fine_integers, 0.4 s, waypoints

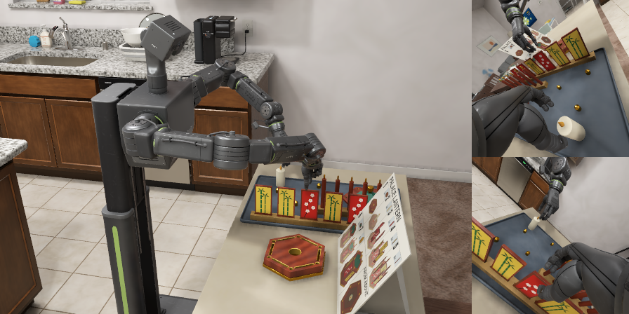R 552 15 169, -1 0 -100, 0 100 0, 30, tips 13 18 105, 20 61 106, 5 61 105, -8 34 56, -18 33 50. L 424 281 115, 0 0 -100, -64 77 -1, 54, tips 13 -6 105, 20 -73 106, 5 -73 105, -8 -34 56, -18 -33 50. Base. Camera 676 -1486 979, -21 88 -43, 97 23 -2
55249,1473,16888,57,-31300,45,2980,1270,1846,10462,1977,6058,10563,518,6114,10539,-825,3403,5552,-1820,3279,5029,42364,28092,11472,-10651,29534,-93,5411,1270,-595,10461,1973,-7251,10550,523,-7280,10527,-823,-3375,5574,-1812,-3306,5035,0,0,0

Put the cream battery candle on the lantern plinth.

56280,2332,16488,-93,-31390,-65,2310,1322,2359,10362,1976,5634,10513,518,5705,10489,-826,3405,5495,-1767,3260,5113,42364,28092,11472,-10770,29481,-105,5465,1286,-613,10454,1971,-7236,10550,522,-7343,10525,-797,-3380,5591,-1780,-3312,4998,-11,-11,0
